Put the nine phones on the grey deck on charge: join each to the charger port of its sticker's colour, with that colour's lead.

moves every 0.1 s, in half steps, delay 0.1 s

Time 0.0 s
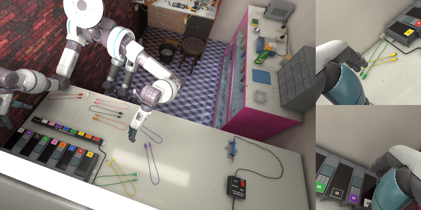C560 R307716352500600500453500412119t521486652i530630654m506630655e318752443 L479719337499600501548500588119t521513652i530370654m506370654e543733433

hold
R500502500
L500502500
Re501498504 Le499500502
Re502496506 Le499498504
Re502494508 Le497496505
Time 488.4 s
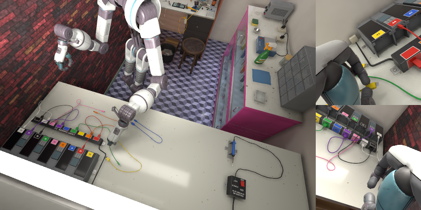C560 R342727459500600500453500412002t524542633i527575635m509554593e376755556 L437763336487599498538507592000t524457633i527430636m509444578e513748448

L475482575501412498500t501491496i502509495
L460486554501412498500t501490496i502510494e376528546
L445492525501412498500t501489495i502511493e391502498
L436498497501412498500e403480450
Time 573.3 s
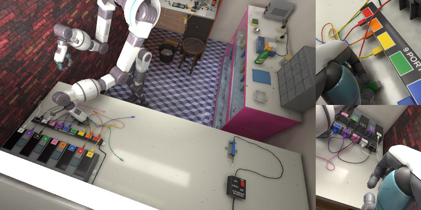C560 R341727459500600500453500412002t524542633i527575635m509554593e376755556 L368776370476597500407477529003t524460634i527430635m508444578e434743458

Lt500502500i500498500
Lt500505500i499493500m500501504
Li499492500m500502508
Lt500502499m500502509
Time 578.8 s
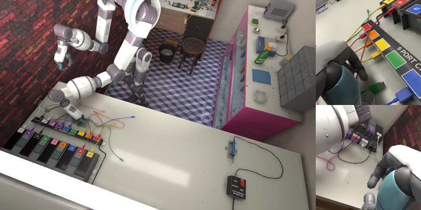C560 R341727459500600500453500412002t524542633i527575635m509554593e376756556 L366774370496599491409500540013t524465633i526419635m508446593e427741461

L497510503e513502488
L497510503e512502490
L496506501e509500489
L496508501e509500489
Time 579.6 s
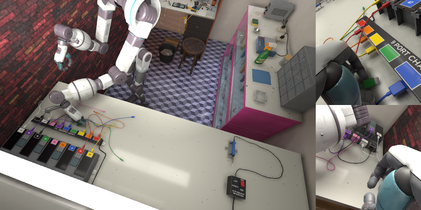C560 R341727459500600500453500412002t524542633i527575635m509554593e376755555 L364777370495599491409499541013t524465633i526419635m508446593e431741456

hold
hold
hold
L500506500t499497500i500503500
L502506499t499496500i500505500
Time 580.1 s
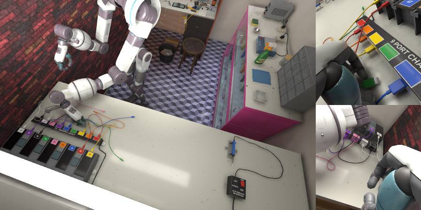C560 R342727459500600500453500412002t524542633i527575635m509554593e376756556 L364778370495599491409499542012t525465633i526418635m508446593e431741456

L502504499
L500502500i501504501
L499496498i501504501
L500486500t500499500i501504500
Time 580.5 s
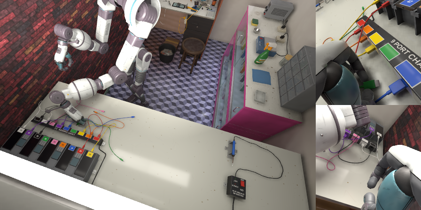C560 R341727459500600500453500412002t524542633i527575635m509554593e376756556 L364778370495599491409499542006t524461633i526423635m508446593e431741456

L500460500t500497500i500505500e487494506
L500442500t500496500i500505500e469490522
L498456501t500496500i500505500e470490520
Lt500498499i500502499
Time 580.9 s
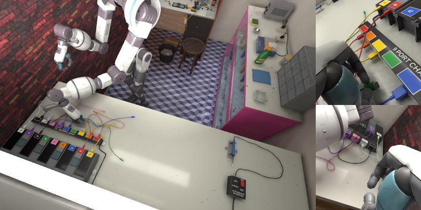C560 R341727459500600500453500412002t524542633i527575635m509554593e376755555 L364770370494599491409499542002t524459633i527428636m509446593e428740458

Lt501494496i501506496m500500497
Lt502489494i502509494m500501496
Li502509494m500500496
Lt501487494i501509496m500500496
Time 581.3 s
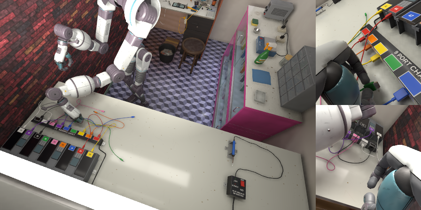C560 R341727459500600500453500412002t524542633i527575635m509554593e376755556 L364768370495599491409499542001t524459633i527430634m509446590e427740459

L501500502i501507498m500500496
L502500508500508500500m500500496e516510499
L503500516500524500500i501508498m500500496e538524501
L505502524500542500500m500500496e565538501
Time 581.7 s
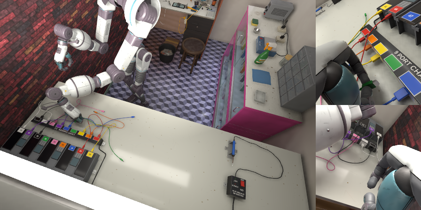C560 R341727459500600500453500412002t524542633i527575635m509554593e376755556 L364768370495599491410499544000t524456632i528432633m509446585e428740459

L506498527500560500500t502489495m500500496e589544496
L507500529500572500500t502488495i502509497m500499497e601544496
L505500530502576499500e603538496
L504500526502578499500e602530492
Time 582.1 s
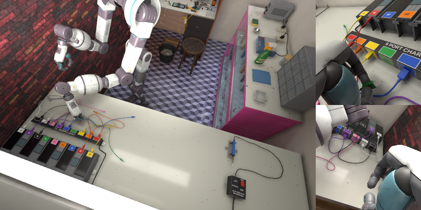C560 R341727459500600500453500412002t524542633i527575635m509554593e376756555 L365768376492599493435500576000t524456633i528433634m509445580e445749459

L503500524502580501500e602522485
L505500524502580501500e602514479
L506500525501578502500e601506473
L504498526501576502500e597498468
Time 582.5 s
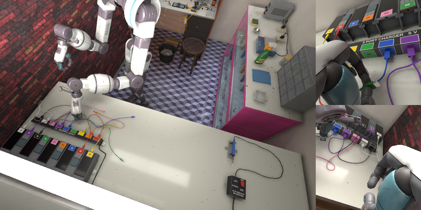C560 R341727459500600500453500412002t524542633i527575635m509554593e376756556 L366768382491600499488500599000t524456634i529433635m509445579e466754456

L504498528502576501500
L506498525503564503500
L505500524503548503500
L504502520502540501500t502487493m500499499
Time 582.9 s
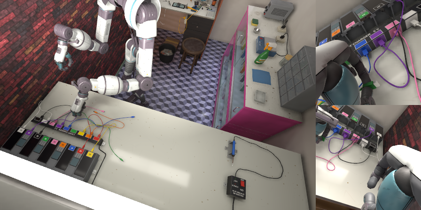C560 R341727459500600500453500412002t524542633i527575635m509554593e376755556 L367768388492600504540500592000t524456634i529433635m509445579e484752449

L505500509502540501500
L507500504502550501500
L511502501502564501500
L510502499502574501500
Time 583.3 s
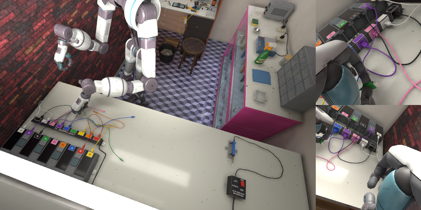C560 R341727459500600500453500412002t524542633i527575635m509554593e376755556 L368768392494600506568500574000t524456633i529433635m509444579e494748442

L510502499504580501500
L508500500504582501500
L506500500502582501500
L507500502502580501500e484458448
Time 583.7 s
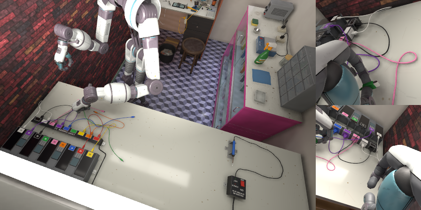C560 R341727459500600500453500412002t524542633i527575635m509554593e376755556 L370769393499600509597499525000t524456633i529433635m509444579e502737427

L509500501504578499500
L509500501504568499500
L508498500502552501500
L507500502502532501500
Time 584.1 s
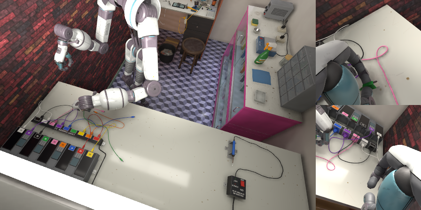C560 R341727459500600500453500412002t524542633i527575635m509554593e376755556 L372769393504600509595499469000t524456633i529433635m509444579e497729418

L502500501502514499500
hold
hold
L499500498502498499500
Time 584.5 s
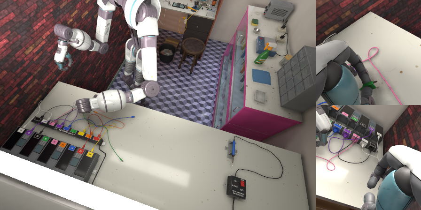C560 R341727459500600500453500412002t524542633i527575635m509554593e376755556 L373770394505600509590500455000t524456633i529433635m509444579e495728416

L498500499499488498500t503487493i500508496
L498502501499474496500
L498502501496456495500
L498502501496442493500
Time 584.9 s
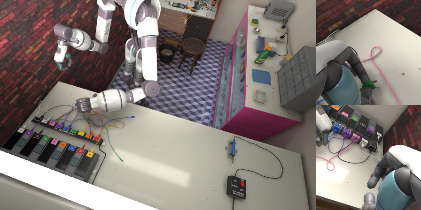C560 R341727459500600500453500412002t524542633i527575635m509554593e376755556 L373770394506599509593498464000t524456634i528433635m509444579e496728417

L496502501498436492500e519524528
L494504502498432492500
L494504502499430490500
L496504499499430490500
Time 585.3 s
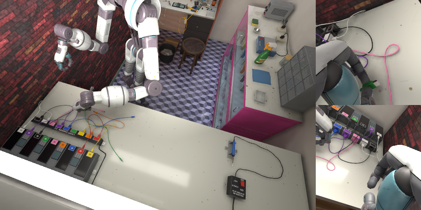C560 R341727459500600500453500412002t524542633i527575635m509554593e376755556 L372770394507599511599491509000t524456634i528433635m509444579e500733422

L496504499500434492500
L498504501501438491500
L498502501502450493500
L498504499501464496500
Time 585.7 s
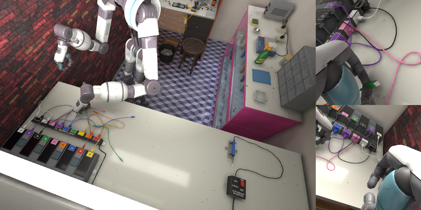C560 R341727459500600500453500412002t524542633i527575635m509554593e376755556 L371771394508598517582484555000t524456634i528433635m509444579e497739429

L498514501499480496500
L498522501
L500524500
L502520499t502490495i501506498
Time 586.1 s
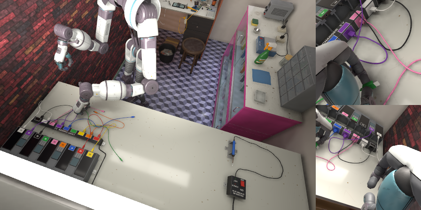C560 R341727459500600500453500412002t524542633i527575635m509554593e376755556 L371774394507598519571482568000t524456633i528433635m509444579e494742432

Lt501496498i500502499
L500502500t500501500i500499500
hold
Lt500501500
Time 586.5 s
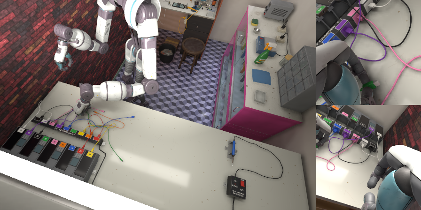C560 R341727459500600500453500412002t524542633i527575635m509554593e376755556 L371776394507598518571482568000t524457634i527432635m509444579e494742433

Li500499500
Lt500503499i499497499
L500500500t501507500i499491500m500501504
Lt500509500i498488500m500502508
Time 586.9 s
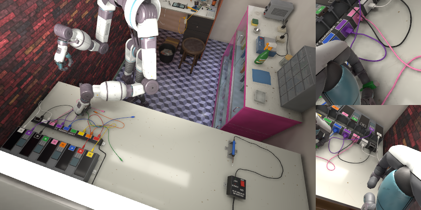C560 R341727459500600500453500412002t524542633i527575635m509554593e376755556 L371776394507598518571482568001t524459634i527430635m509444579e494742433

Lt500505500i499492501m500502509
Lt500500499m500500509
hold
L500498500t500499500m500500504
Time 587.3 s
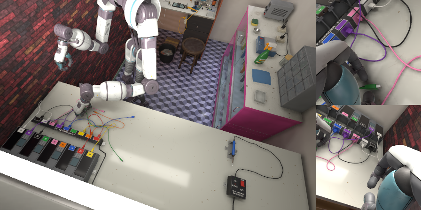C560 R341727459500600500453500412002t524542633i527575635m509554593e376755556 L371776394507598518571482568012t524465633i526420635m509446589e494742433

L501486498501500502500m500500502
L505472494497500505500
L511466488491500511500
L517472486486500517500
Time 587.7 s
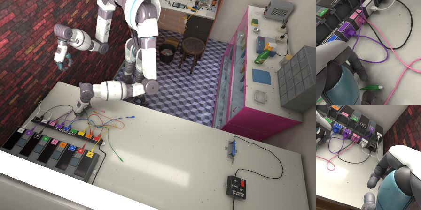C560 R341727459500600500453500412002t524542633i527575635m509554593e376755556 L371773393505598518571484568011t524464633i526420635m509446593e495742432

L518478484487500519500
L516484485490500514500
hold
L501498498499500502500
